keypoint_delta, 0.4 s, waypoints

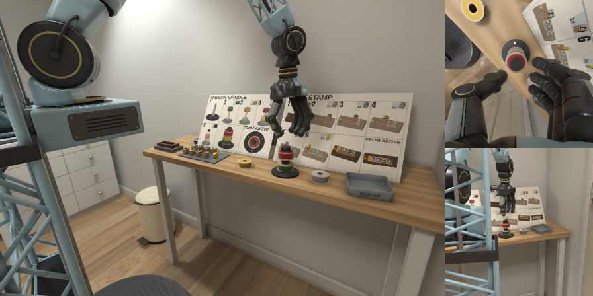R 217 184 731, 3 100 1, 97 -3 25, 42, tips 0 -34 176, 30 32 178, 0 32 178, -30 32 178. Base. Camera 347, -2 31 95, 100 6 0

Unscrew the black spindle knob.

R499508505504499545496499442t500499500i500500500m500500500r500500500 B501500500
